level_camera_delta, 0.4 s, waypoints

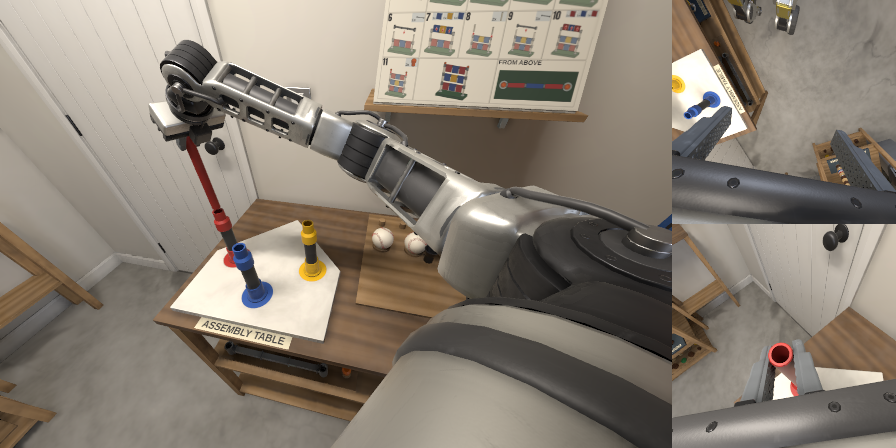R -329 182 500, -56 67 49, 66 0 75, 20. L -302 14 -22, 0 100 0, -73 0 -68, 110. Base. Head -43 40. Camera 585, 0 64 77, 100 0 0

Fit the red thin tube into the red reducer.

R498506500500500500481 L501500500 B500500500 E500500
